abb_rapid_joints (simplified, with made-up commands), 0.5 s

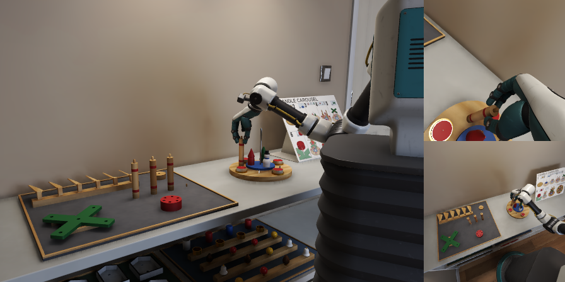R joints 20 27 102 11 -88 26, 510 -412 947, -2 -1 -100, 90 -43 -1, 19, tips 15 31 124, 25 63 126, 6 65 126, -10 42 56, -22 41 51. Torso joints 377. Base. Camera 68 797 1205, 42 -89 -20, -90 -43 0
MoveAbsJ [20.3,27.3,102.2,11.0,-88.4,26.5], v10, fine, tool0;
g_MoveTo 18.6;
Set_thumb [15.3,30.7,124.0];
Set_index [24.8,63.3,126.0];
Set_middle [6.1,65.3,125.8];
Set_ring [-10.0,42.2,56.3];
Set_little [-21.9,41.4,51.2];
Set_torso [377.1];
Set_base [0.0,0.0,0.0];

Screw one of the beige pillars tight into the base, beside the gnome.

MoveAbsJ [25.0,42.8,91.4,62.8,-84.3,-30.8], v500, fine, tool0;
g_MoveTo 9.8;
Set_thumb [15.3,33.6,124.0];
Set_index [24.0,57.6,125.0];
Set_middle [6.1,59.2,124.8];
Set_ring [-9.9,40.2,65.9];
Set_little [-21.0,39.1,59.5];
Set_base [0.1,-0.1,0.0];
